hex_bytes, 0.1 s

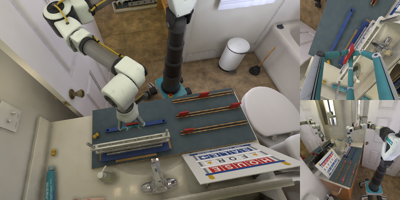R -104 670 236, 0 100 2, 16 2 -99, 3, tips 0 -10 198, 4 5 197, -4 5 197. Base. Camera 945, -4 88 47, 100 5 0

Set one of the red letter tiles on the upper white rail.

6D48697FF800800800E83800800800800800800800800800800800800
